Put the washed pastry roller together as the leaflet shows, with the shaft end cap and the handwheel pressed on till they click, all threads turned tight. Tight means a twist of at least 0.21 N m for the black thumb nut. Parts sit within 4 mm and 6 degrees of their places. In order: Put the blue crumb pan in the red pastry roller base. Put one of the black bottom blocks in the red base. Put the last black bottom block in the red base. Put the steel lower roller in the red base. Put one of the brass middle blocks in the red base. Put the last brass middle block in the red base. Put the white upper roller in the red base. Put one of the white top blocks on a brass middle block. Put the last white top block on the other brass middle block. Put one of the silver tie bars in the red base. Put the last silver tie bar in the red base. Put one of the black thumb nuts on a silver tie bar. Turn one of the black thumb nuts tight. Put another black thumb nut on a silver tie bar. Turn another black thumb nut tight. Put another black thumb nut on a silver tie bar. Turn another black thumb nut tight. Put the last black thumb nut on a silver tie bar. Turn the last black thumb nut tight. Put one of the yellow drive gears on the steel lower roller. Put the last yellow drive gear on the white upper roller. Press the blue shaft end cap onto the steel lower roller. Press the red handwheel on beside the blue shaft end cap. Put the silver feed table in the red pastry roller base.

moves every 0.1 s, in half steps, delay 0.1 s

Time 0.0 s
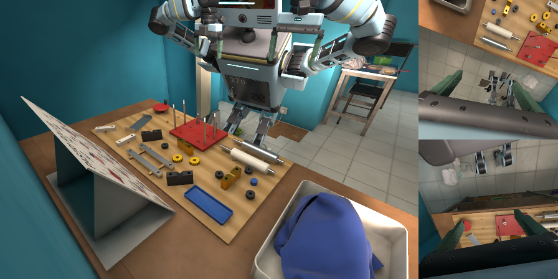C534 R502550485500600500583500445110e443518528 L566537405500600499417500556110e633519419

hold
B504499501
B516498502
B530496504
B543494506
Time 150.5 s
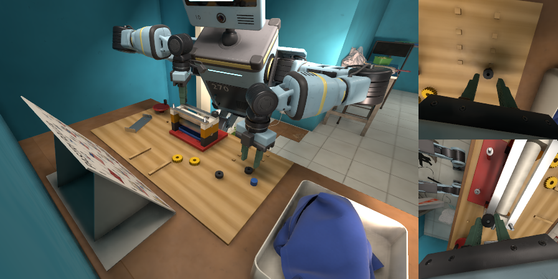C534 R477586440500600500469500405026e413533482 L537606366500600499565500424039e613546380

R500500500500600500500
R501500498500600500500
R501500498500600500500e508474506
R501500498499598502500
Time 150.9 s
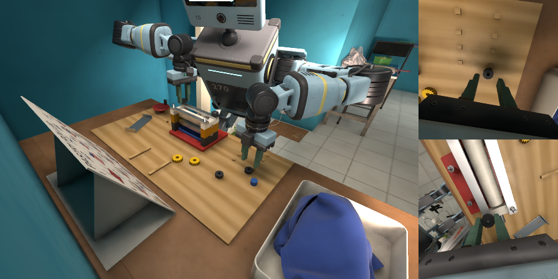C534 R477586440500600500412500453026e415527484 L537606366500600499565499424039e613546380

R501500498500598500500
R501500498500600500500e503496499
R501500498499600502500
R501500498500598500500e504494500
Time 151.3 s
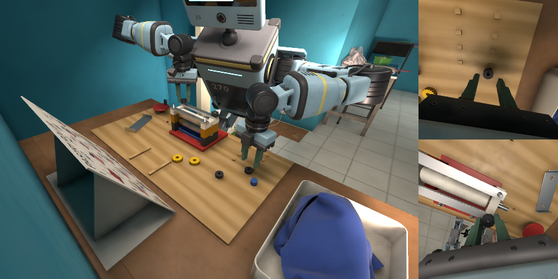C534 R477586440500600500401500517026e415525484 L537606366500600499565500424039e613546380

R501500498500598500500e499506497
R501500498500600500500
R501500498500600500500e501500498
R501500498502598501500e499504497
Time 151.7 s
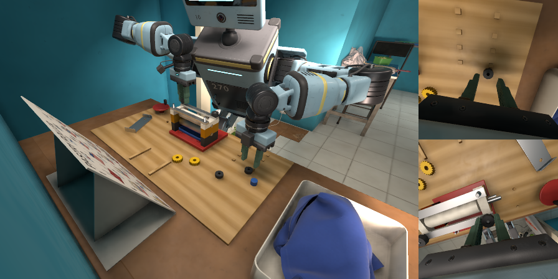C534 R477586440500600500448500585026e416525484 L537606366500600499565500424039e613546380

R500500500500598500500
R500500500500592500500
R500500500502558501500
hold
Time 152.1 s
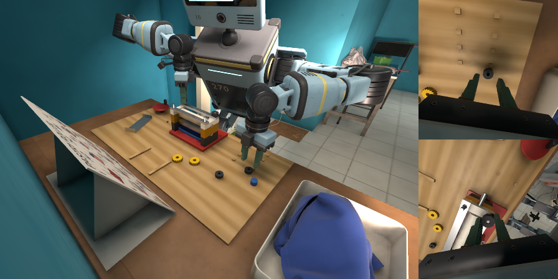C534 R477586440500600500514500599026e416523485 L537606366500600499565500424039e613546380

hold
hold
R500500500500456500510
R500500500500410500508
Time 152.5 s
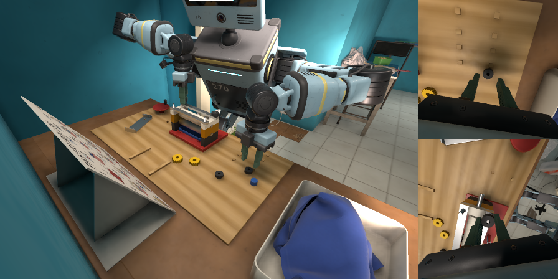C534 R477586440500600500513500599027e416524485 L537606366500600499565500424039e613546380

R500500500502396501500e493524491
R500500500502396501500
R500500500500394500500
R500500500500394500500e494522493
